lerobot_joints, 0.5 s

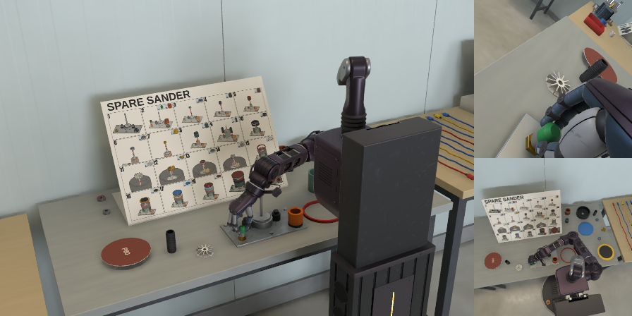R joints 72 -6 -94 109 57 -59 30, 252 245 43, -6 2 -100, 1 100 2, 13, tips 12 27 104, 21 52 105, 5 53 105, -9 36 47, -18 35 43. Torso joints 616. Base. Camera -1074 844 952, 83 -37 -42, -42 -91 -4
{"j1.pos": 71.6, "j2.pos": -5.6, "j3.pos": -93.9, "j4.pos": 109.2, "j5.pos": 57.3, "j6.pos": -58.7, "j7.pos": 30.0, "grip.pos": 16, "thumb_x.pos": 11.7, "thumb_y.pos": 26.7, "thumb_z.pos": 104.3, "index_x.pos": 20.6, "index_y.pos": 51.7, "index_z.pos": 104.8, "middle_x.pos": 5.3, "middle_y.pos": 52.8, "middle_z.pos": 104.7, "ring_x.pos": -8.5, "ring_y.pos": 36.3, "ring_z.pos": 47.0, "little_x.pos": -18.0, "little_y.pos": 34.9, "little_z.pos": 43.1, "t1.pos": 615.8, "forward.pos": 0.0, "left.pos": 0.0, "turn_left.pos": 0.0}

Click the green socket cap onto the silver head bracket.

{"j1.pos": 67.3, "j2.pos": -5.3, "j3.pos": -92.7, "j4.pos": 108.3, "j5.pos": 55.2, "j6.pos": -60.6, "j7.pos": 27.3, "grip.pos": 0, "thumb_x.pos": 16.9, "thumb_y.pos": 56.4, "thumb_z.pos": 90.1, "index_x.pos": 17.4, "index_y.pos": 36.9, "index_z.pos": 98.7, "middle_x.pos": 4.4, "middle_y.pos": 38.6, "middle_z.pos": 98.0, "ring_x.pos": -9.0, "ring_y.pos": 35.8, "ring_z.pos": 47.2, "little_x.pos": -17.7, "little_y.pos": 34.9, "little_z.pos": 43.2, "t1.pos": 615.0, "forward.pos": 0.0, "left.pos": -0.2, "turn_left.pos": 0.0}
